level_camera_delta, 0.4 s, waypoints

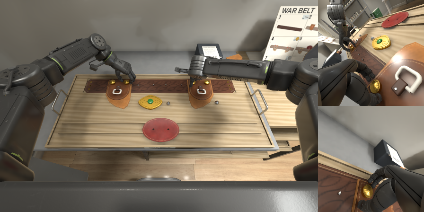R 169 522 466, 0 100 -1, 41 1 91, 41, tips 16 11 105, 20 67 105, 5 62 105, -8 34 54, -18 33 49. L -160 519 469, 1 100 -1, -99 1 16, 36, tips 12 -15 104, 20 -63 105, 6 -63 105, -8 -34 55, -18 -33 50. Base. Head 0 58. Camera 552, 0 85 53, 100 0 0

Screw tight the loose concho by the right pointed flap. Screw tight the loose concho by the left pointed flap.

R500486501500500500480t497511498i500494499m500497500r500500500l500500499 L500485501501499500501t500501500i500500500m500500500r500501500l500500500 B500500500 E500499
